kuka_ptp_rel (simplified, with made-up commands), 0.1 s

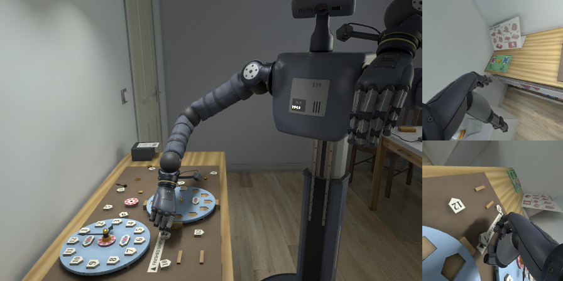R joints 29 56 -55 97 53 -35 -21, 529 -271 41, 24 -17 -95, 60 80 1, 19, tips 17 23 107, 17 70 108, 6 44 74, -10 40 66, -21 39 60. L joints 89 64 -55 122 76 -98 52, 476 268 456, 0 0 -100, -100 0 0, 96, tips 15 12 123, 21 -106 124, 4 -106 125, -12 -107 122, -28 -104 102. Torso joints 807. Base. Camera 1042 403 607, -71 -64 -30, -66 75 -2

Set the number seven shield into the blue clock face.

R: PTP_REL {A1 -0.04, A2 -0.23, A3 -0.08, A4 -0.37, A5 -0.02, A6 0.18, A7 -0.18}
R: GRIP(19.4)
